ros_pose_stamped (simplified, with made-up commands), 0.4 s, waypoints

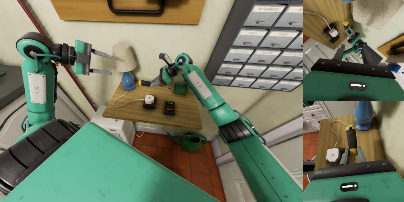R 548 270 947, -29 67 -68, 91 41 1, 25. L 388 393 1111, 71 -51 -48, 59 7 80, 54. Camera 123 41 1331, 58 32 -75, 49 -87 0
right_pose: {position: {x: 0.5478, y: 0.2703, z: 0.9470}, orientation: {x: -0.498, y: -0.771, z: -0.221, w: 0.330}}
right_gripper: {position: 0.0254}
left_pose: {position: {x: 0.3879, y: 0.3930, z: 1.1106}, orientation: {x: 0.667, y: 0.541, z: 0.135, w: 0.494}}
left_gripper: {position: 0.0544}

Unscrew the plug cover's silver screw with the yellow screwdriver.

right_pose: {position: {x: 0.4978, y: 0.2745, z: 1.0139}, orientation: {x: -0.375, y: -0.738, z: -0.298, w: 0.475}}
right_gripper: {position: 0.0000}
left_pose: {position: {x: 0.3927, y: 0.3616, z: 1.1298}, orientation: {x: 0.807, y: 0.394, z: 0.173, w: 0.405}}
